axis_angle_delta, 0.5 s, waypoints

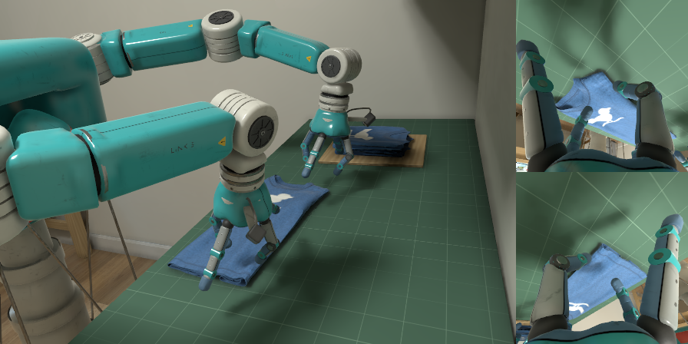R 494 -40 62, -18 16 -97, -94 27 21, 44, tips 0 -29 123, 93 0 112, 0 29 123, -96 0 108. L 573 282 68, -19 -5 -98, 95 -27 -17, 45, tips 0 29 123, 95 0 110, 0 -29 123, -96 0 109. Base. Camera 700 -524 393, -30 88 -37, 95 28 -11

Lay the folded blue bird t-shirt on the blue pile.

right position: 0.3 -0.1 3.1; rotation: -0.27 -0.96 0.01 6.4; thumb: 0.0 0.0 0.0; index: 0.3 0.0 -0.3; middle: 0.0 0.0 0.0; ring: 0.0 0.0 0.0
left position: 0.2 0.0 3.0; rotation: -0.16 -0.99 -0.01 3.7; thumb: 0.0 0.0 0.0; index: 0.2 0.0 -0.2; middle: 0.0 0.0 0.0; ring: 0.0 0.0 0.0
base: 0.0 0.0 0.0
